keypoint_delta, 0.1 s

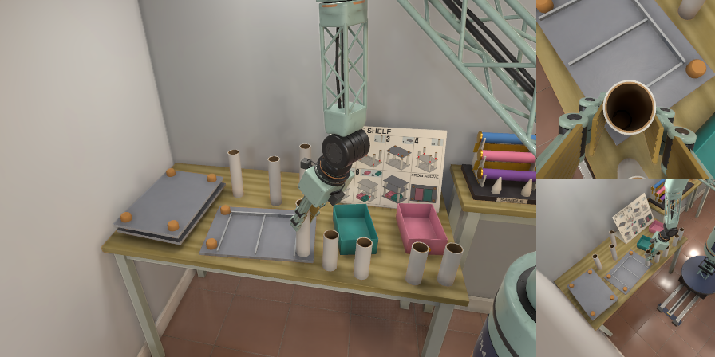R 70 727 900, -28 90 33, 77 0 64, 43. Base. Camera 876, -3 54 84, 100 5 0

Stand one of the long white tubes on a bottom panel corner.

R500500500476502478527501521
